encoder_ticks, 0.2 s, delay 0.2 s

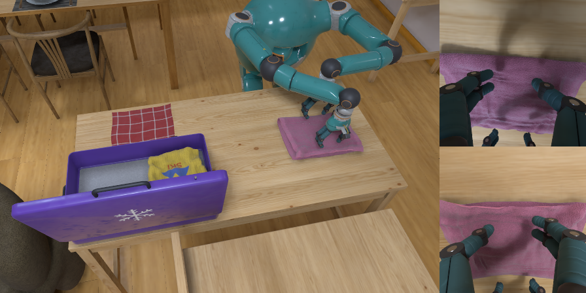R joints 124 24 -74 45 -89 94 -42, 640 7 55, -1 -1 -100, -1 -100 1, 60, tips 0 -39 146, 12 38 147, -12 38 147. L joints 118 43 -69 99 -87 94 171, 486 8 58, 1 -2 -100, 3 100 -2, 60, tips 0 39 145, 12 -38 146, -12 -38 146. Torso joints 329. Base. Camera 1362 -614 1097, -60 14 -79, 22 98 1
3457,2323,1206,2555,1037,3120,1566,60,0,-39,146,12,38,147,-12,38,147,3386,2539,1258,3176,1057,3118,3989,60,0,39,145,12,-38,146,-12,-38,146,329,0,0,2048

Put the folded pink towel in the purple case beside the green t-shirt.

3432,2322,1198,2566,1027,3094,1571,61,0,-39,146,12,39,147,-12,39,147,3358,2537,1245,3184,1029,3091,3990,60,0,39,145,12,-39,146,-12,-38,146,329,0,0,2048
